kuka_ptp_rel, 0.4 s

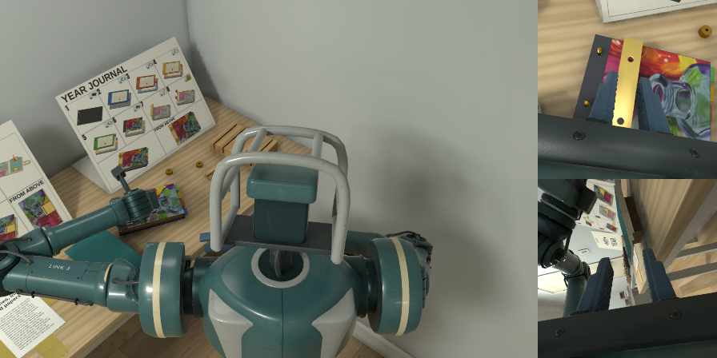R joints 49 23 -77 121 -123 24 85, 294 166 64, 0 99 -17, 6 -17 -98, 34. L joints 114 86 -120 139 -141 75 82, 432 369 62, 69 27 -67, 36 -93 -1, 22. Torso joints 248. Base. Camera -556 30 1071, 73 -1 -68, -1 -100 0

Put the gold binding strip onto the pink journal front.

L: PTP_REL {A1 -0.17, A2 1.06, A3 0.03, A4 -0.18, A5 -0.40, A6 -0.75, A7 -1.60}
L: GRIP(0.0)
